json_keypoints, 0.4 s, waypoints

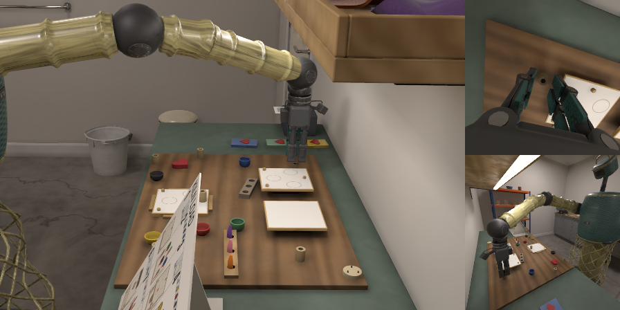R 987 38 71, 0 0 -100, -2 -100 0, 32. Base. Camera 744 -1416 660, 4 92 -38, 100 -4 2
{"arm": {"points": [986.3, 37.7, 191.4, 987.1, 63.8, 71.5, 986.1, 12.1, 71.4]}, "base": [0.0, 0.0, 0.000]}

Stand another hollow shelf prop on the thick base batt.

{"arm": {"points": [986.4, 35.6, 158.7, 987.7, 61.7, 38.8, 987.0, 10.1, 38.7]}, "base": [0.2, 0.0, 0.000]}
